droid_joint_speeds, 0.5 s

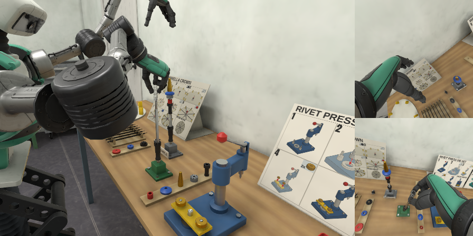R joints 104 53 -71 126 -110 85 -88, 477 -82 316, 7 36 -93, 97 -22 -1, 3, tips 16 34 124, 17 59 126, 6 45 63, -10 42 57, -22 41 52. L joints 113 12 -31 58 37 -115 21, 599 157 534, 0 0 -100, -100 0 0, 96, tips 15 12 123, 21 -106 124, 4 -106 125, -13 -107 122, -28 -104 102. Torso joints 211. Base. Camera 211 -779 468, 42 85 -32, 90 -45 -1

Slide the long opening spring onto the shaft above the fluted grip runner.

[-0.11, 0.07, -0.16, 0.11, -0.20, -0.15, 0.09, 1.00, 0.000, 0.000, 0.000, 0.000, 0.000, 0.000, 0.000, 0.000, 0.000, 0.000, 0.000, 0.000, 0.000, 0.000, 0.000, 0.01, 0.00, 0.00, -0.01, 0.00, 0.00, 0.00, 0.00, 0.000, 0.000, 0.000, 0.000, 0.000, 0.000, 0.000, 0.000, 0.000, 0.000, 0.000, 0.000, 0.000, 0.000, 0.000, -0.001, 0.000, 0.000, 0.000]
